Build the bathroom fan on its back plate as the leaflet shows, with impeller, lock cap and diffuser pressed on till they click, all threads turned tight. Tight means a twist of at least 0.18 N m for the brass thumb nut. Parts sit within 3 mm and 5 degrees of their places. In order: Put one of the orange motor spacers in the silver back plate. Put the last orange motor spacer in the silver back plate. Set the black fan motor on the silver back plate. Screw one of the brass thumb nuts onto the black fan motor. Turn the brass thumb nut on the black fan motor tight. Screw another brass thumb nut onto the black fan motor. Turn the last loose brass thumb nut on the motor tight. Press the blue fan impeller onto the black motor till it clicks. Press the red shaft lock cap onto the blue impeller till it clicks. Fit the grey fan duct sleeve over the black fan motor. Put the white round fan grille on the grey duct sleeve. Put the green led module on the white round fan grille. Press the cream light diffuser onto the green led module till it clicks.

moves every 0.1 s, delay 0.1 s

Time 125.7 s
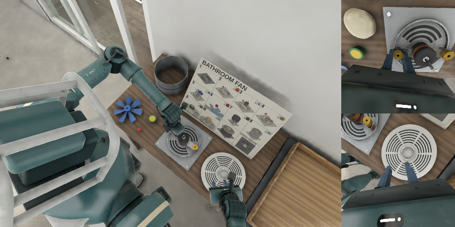C568 R539747276494588547600502509037e533667182 L493760335499600500543501410024e441679383

L500500500499554500500
L500500500499555500500
L500500500499555499500e504489500
L500500500499555500500
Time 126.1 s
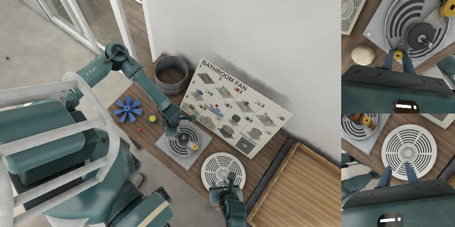C568 R539747276494588547600502509037e533667182 L493760335499600500464500407024e442675383

L500500500500555500500
L500500500500555500500
L500500500500555500500
L500500500499555500500
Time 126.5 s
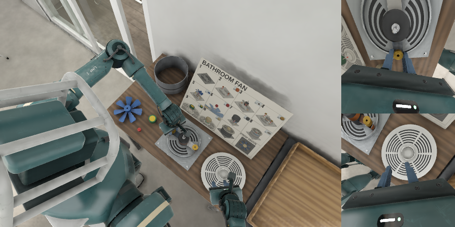C568 R539747276494588547600502509037e533667182 L493760335500600500407500463024e444671382

L500500500499555500500e505489498
L500500500500555500500
L500500500500555500500
L501500500500556499500
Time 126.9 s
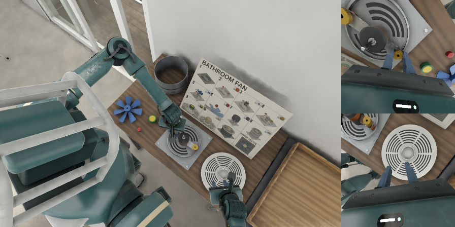C568 R539747276494588547600502509037e533667182 L493760335499600500410499544024e446668381

L501500500500555499500
L501500500499555499500
L501500499499555500500
L501500499500556500500e505490497
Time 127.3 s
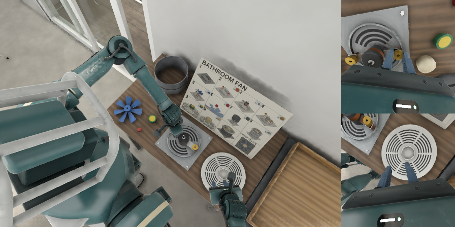C568 R539747276494588547600502509037e533667182 L493760336499600500470500595025e448665381

L500500499500557499500
L500499499500545500500
L500499499500522500500
hold
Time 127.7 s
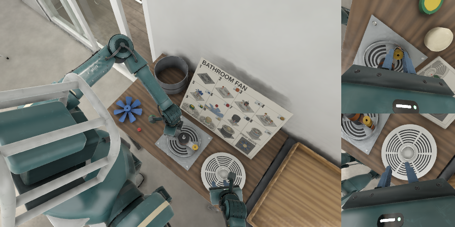C568 R539747276494588547600502509037e533667182 L493760336499600500538500593025e449663380

hold
L500500499499502500510
hold
L499500500500501500500
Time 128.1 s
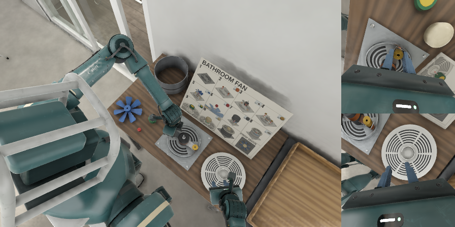C568 R539747276494588547600502509037e533667182 L493760335500600500540500592031e449663380

hold
L500500501500496500500
L500500500500478500500
L500500500500459500500
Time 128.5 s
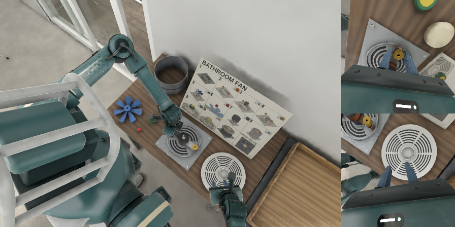C568 R539747276494588547600502509037e533667182 L493760335500600500534500594035e449663380

L500500500500450501500
L500500500500447501500
L500500500500447500500
L500500500500448500500
